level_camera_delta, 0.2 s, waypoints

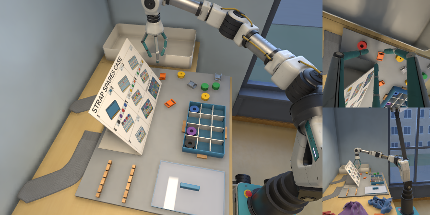R -48 693 876, 1 100 -1, 93 -1 -36, 55, tips 0 -34 199, 29 17 199, -29 17 200. Base. Camera 816, -3 79 61, 100 3 0

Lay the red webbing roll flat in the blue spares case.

R468505526501536500501t500500500i500500500m500500500 B500500500
